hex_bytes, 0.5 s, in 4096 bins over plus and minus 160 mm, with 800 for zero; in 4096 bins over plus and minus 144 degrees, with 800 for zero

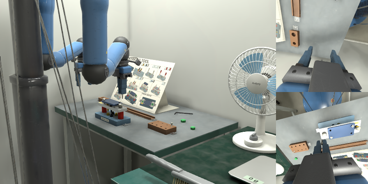R -77 346 1508, 1 100 0, -61 0 79, 9. L -311 369 1812, 0 100 0, -77 0 -64, 63. Base. Camera 511, 0 23 97, 100 0 0

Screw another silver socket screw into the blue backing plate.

8E19B690D80080272CFFF80080080080080080054C800800800
